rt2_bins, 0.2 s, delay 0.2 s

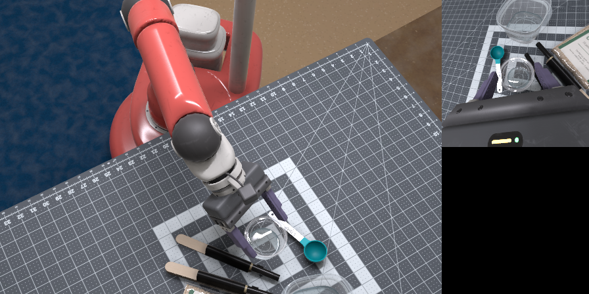R 527 304 849, 33 63 -71, 89 -46 0, 77. Camera 884 278 1836, -45 -8 -89, -22 97 3

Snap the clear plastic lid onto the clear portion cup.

0 128 128 126 128 127 128 89
